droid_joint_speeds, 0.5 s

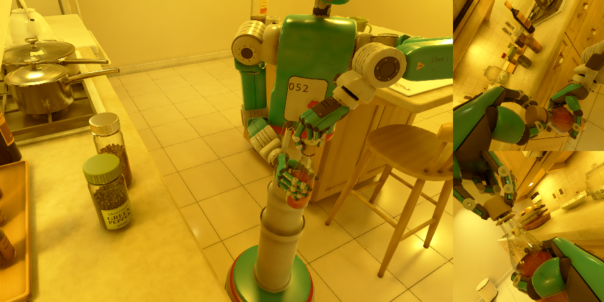R joints -11 -3 -22 122 32 -24 48, 316 40 82, 34 94 -3, 94 -34 6, 26, tips 10 15 81, 13 57 84, 3 44 83, -8 52 80, -18 61 71. L joints 120 43 -105 118 100 -48 15, 311 23 163, -1 0 -100, -48 88 1, 18, tips 10 -16 82, 16 -43 83, 4 -44 83, -6 -28 37, -15 -28 34. Torso joints 401. Camera 777 2 463, -78 -22 -59, -29 96 2

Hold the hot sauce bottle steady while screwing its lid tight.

[0.00, 0.00, 0.00, 0.00, 0.00, 0.01, 0.00, 0.82, 0.000, 0.000, 0.000, 0.000, 0.000, 0.000, 0.000, 0.000, 0.000, 0.000, 0.002, 0.000, 0.000, 0.000, 0.000, -0.50, -0.40, 0.48, -0.95, 0.96, -1.04, -2.46, 0.95, 0.000, 0.000, 0.000, 0.000, 0.000, 0.000, 0.000, 0.000, 0.000, 0.000, 0.000, 0.000, 0.000, 0.000, 0.000, 0.001]
